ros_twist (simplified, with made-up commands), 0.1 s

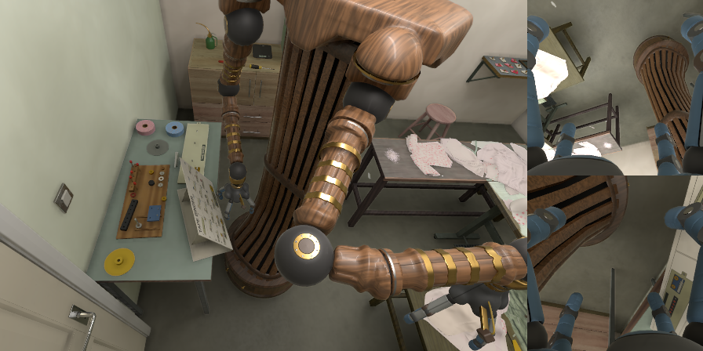R 192 -126 37, 0 0 -100, 35 -94 0, 160, tips 0 -90 179, 90 0 179, 0 89 179, -89 0 179. L 219 691 601, 0 0 -100, 94 -34 0, 195, tips 0 110 179, 110 0 179, 0 -110 179, -110 0 179. Base. Camera 734 451 1339, -48 -38 -79, -71 70 10

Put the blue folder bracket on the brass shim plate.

right_twist: {linear: {x: 0.002, y: -0.002, z: -0.004}, angular: {x: 0.00, y: 0.00, z: 0.00}}
right_gripper: {position: 0.160}
right_thumb: {thumb_x: 0.000, thumb_y: 0.000, thumb_z: 0.000}
right_index: {index_x: 0.000, index_y: 0.000, index_z: 0.000}
right_middle: {middle_x: 0.000, middle_y: 0.000, middle_z: 0.000}
right_ring: {ring_x: 0.000, ring_y: 0.000, ring_z: 0.000}
left_twist: {linear: {x: 0.000, y: 0.000, z: 0.000}, angular: {x: 0.00, y: 0.00, z: 0.00}}
left_gripper: {position: 0.195}
left_thumb: {thumb_x: 0.000, thumb_y: 0.000, thumb_z: 0.000}
left_index: {index_x: 0.000, index_y: 0.000, index_z: 0.000}
left_middle: {middle_x: 0.000, middle_y: 0.000, middle_z: 0.000}
left_ring: {ring_x: 0.000, ring_y: 0.000, ring_z: 0.000}
cmd_vel: {linear: {x: 0.000, y: 0.000}, angular: {z: 0.00}}
